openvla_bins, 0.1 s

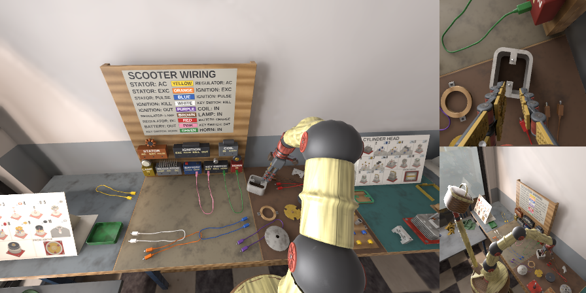R 262 165 953, -21 72 66, 22 -63 75, 23. Base. Camera 864, 0 -76 -65

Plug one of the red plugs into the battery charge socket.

144 128 129 128 117 118 45 128 128 128
